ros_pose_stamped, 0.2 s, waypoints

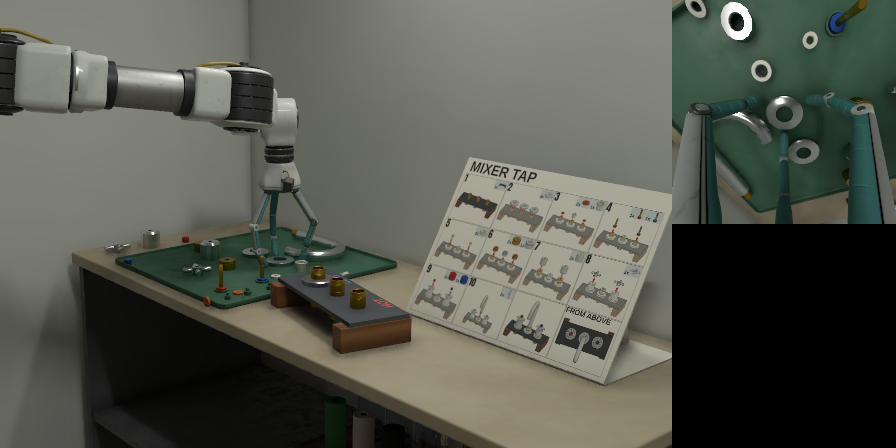R 650 -394 16, 0 -1 -100, -11 99 -1, 73, tips 0 -43 200, 37 21 199, -37 21 199. Base. Camera -1182 -1190 571, 91 34 -24, 35 -94 1
pose: {position: {x: 0.6497, y: -0.3940, z: 0.0158}, orientation: {x: -0.055, y: 0.998, z: -0.003, w: 0.000}}
gripper: {position: 0.0729}
thumb: {thumb_x: 0.0000, thumb_y: -0.0430, thumb_z: 0.1995}
index: {index_x: 0.0372, index_y: 0.0214, index_z: 0.1994}
middle: {middle_x: -0.0369, middle_y: 0.0214, middle_z: 0.1994}
base: {forward: 0.0000, left: 0.0000, turn_left: 0.000}

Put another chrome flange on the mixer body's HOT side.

pose: {position: {x: 0.6494, y: -0.3940, z: 0.0139}, orientation: {x: -0.055, y: 0.998, z: -0.003, w: 0.000}}
gripper: {position: 0.0633}
thumb: {thumb_x: 0.0000, thumb_y: -0.0380, thumb_z: 0.1995}
index: {index_x: 0.0333, index_y: 0.0192, index_z: 0.1994}
middle: {middle_x: -0.0328, middle_y: 0.0192, middle_z: 0.1994}
base: {forward: -0.0004, left: 0.0004, turn_left: 0.000}
